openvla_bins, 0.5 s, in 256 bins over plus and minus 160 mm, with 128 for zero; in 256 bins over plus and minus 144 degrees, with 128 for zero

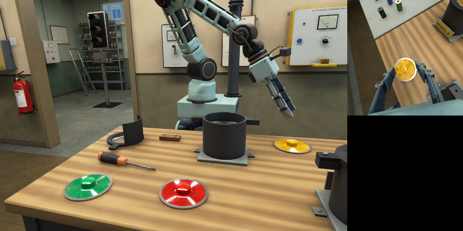R 372 -21 740, 50 86 1, -51 31 -80, 67. Camera 341, -4 -96 -28

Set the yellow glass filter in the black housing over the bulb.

148 161 140 125 124 125 123
